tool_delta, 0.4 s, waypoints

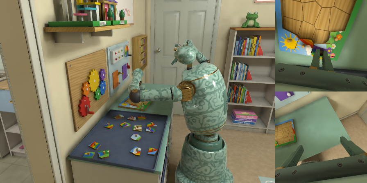R 346 388 1862, -51 83 24, 43 0 90, 110. L -8 608 1482, -1 100 -2, 93 0 -37, 9. Base. Camera 686, 0 34 94, 100 1 0

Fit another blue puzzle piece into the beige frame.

R500500500500500500500 L535491523502500513491 B500500500
